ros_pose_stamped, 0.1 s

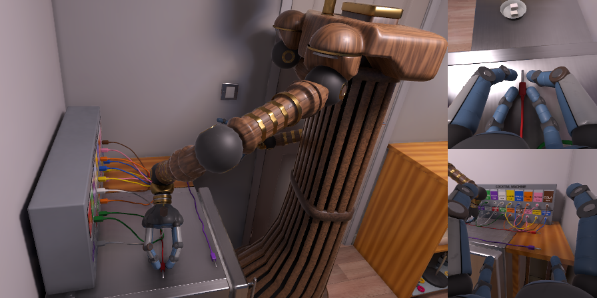R 318 -180 155, 88 45 17, 44 -59 -68, 195, tips 0 -110 179, 109 0 179, 0 109 179, -109 0 179. L 543 440 29, -8 71 -70, 64 57 51, 31, tips 0 25 179, 26 0 179, 0 -26 179, -25 0 179. Base. Camera 485 1170 810, -11 -88 -45, -99 7 10
right_pose: {position: {x: 0.3180, y: -0.1802, z: 0.1553}, orientation: {x: -0.637, y: 0.091, z: -0.624, w: 0.443}}
right_gripper: {position: 0.1954}
right_thumb: {thumb_x: 0.0000, thumb_y: -0.1096, thumb_z: 0.1789}
right_index: {index_x: 0.1094, index_y: 0.0000, index_z: 0.1790}
right_middle: {middle_x: 0.0000, middle_y: 0.1094, middle_z: 0.1790}
right_ring: {ring_x: -0.1094, ring_y: 0.0000, ring_z: 0.1790}
left_pose: {position: {x: 0.5428, y: 0.4400, z: 0.0286}, orientation: {x: -0.301, y: -0.870, z: -0.351, w: 0.169}}
left_gripper: {position: 0.0305}
left_thumb: {thumb_x: 0.0000, thumb_y: 0.0245, thumb_z: 0.1793}
left_index: {index_x: 0.0264, index_y: 0.0000, index_z: 0.1793}
left_middle: {middle_x: 0.0004, middle_y: -0.0256, middle_z: 0.1789}
left_ring: {ring_x: -0.0251, ring_y: 0.0002, ring_z: 0.1793}
base: {forward: 0.0000, left: 0.0000, turn_left: 0.000}

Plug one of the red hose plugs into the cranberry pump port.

right_pose: {position: {x: 0.3180, y: -0.1799, z: 0.1552}, orientation: {x: -0.638, y: 0.091, z: -0.623, w: 0.443}}
left_pose: {position: {x: 0.5434, y: 0.4377, z: 0.0251}, orientation: {x: -0.301, y: -0.871, z: -0.351, w: 0.168}}
left_gripper: {position: 0.0138}
left_thumb: {thumb_x: 0.0000, thumb_y: 0.0175, thumb_z: 0.1782}
left_index: {index_x: 0.0173, index_y: 0.0000, index_z: 0.1789}
left_middle: {middle_x: 0.0000, middle_y: -0.0170, middle_z: 0.1788}
left_ring: {ring_x: -0.0164, ring_y: 0.0000, ring_z: 0.1789}
base: {forward: -0.0001, left: -0.0001, turn_left: 0.000}
